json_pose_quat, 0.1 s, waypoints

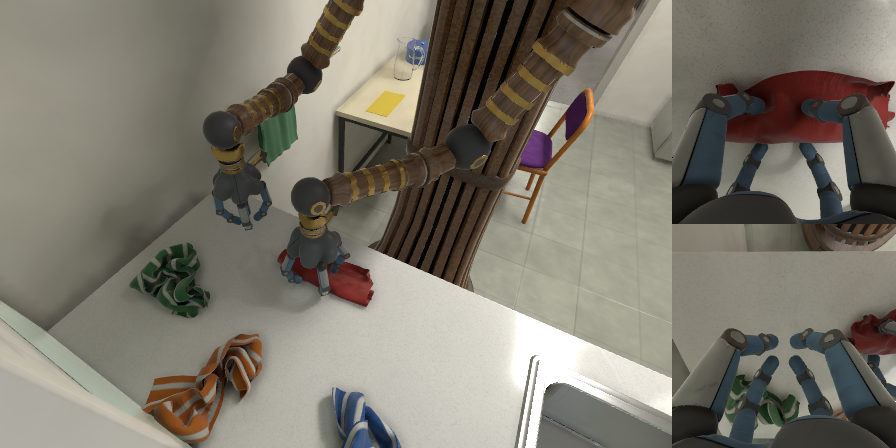R 573 -343 998, 0 0 -100, 60 80 0, 30, tips 0 -25 179, 25 0 178, 0 25 179, -25 0 178. L 564 -101 930, 0 1 -100, -83 55 0, 79, tips 0 48 179, 50 0 179, 0 -51 179, -50 0 179. Camera 936 250 1701, -53 -40 -75, -61 79 0
{"right": {"position": [0.573, -0.343, 0.998], "rotation": [0.000, 0.316, 0.949, 0.000], "gripper": 0.030, "thumb": [0.000, -0.025, 0.179], "index": [0.025, 0.000, 0.178], "middle": [0.000, 0.025, 0.179], "ring": [-0.025, 0.000, 0.178]}, "left": {"position": [0.564, -0.101, 0.930], "rotation": [0.002, -0.473, 0.881, 0.003], "gripper": 0.079, "thumb": [0.000, 0.048, 0.179], "index": [0.050, 0.000, 0.179], "middle": [0.000, -0.051, 0.179], "ring": [-0.050, 0.000, 0.179]}}

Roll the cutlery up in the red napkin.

{"right": {"rotation": [0.004, 0.316, 0.949, 0.005], "ring": [-0.025, 0.000, 0.179]}, "left": {"gripper": 0.066, "thumb": [0.000, 0.039, 0.179], "index": [0.044, 0.000, 0.179], "middle": [0.000, -0.044, 0.179], "ring": [-0.043, 0.000, 0.179]}}
